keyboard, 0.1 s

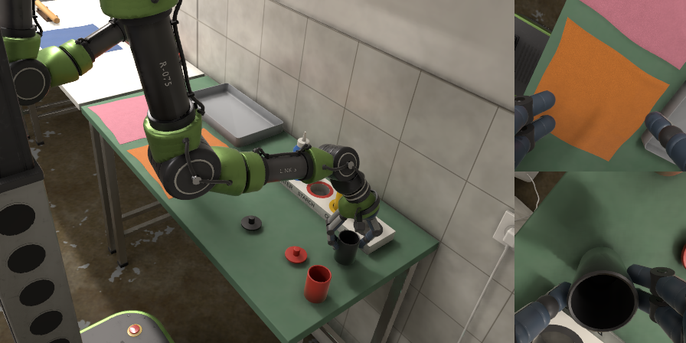R 278 784 803, 0 100 0, -100 0 5, 44, tips 0 -30 145, 12 31 146, -12 31 147. L -211 623 1229, 0 100 0, 46 0 89, 77, tips 0 48 146, 12 -47 147, -12 -47 147. Base. Camera 845, 5 59 80, 100 -8 0

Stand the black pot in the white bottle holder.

R> d6 r20 w7 x15 index 0 -2 0 middle 0 -1 0
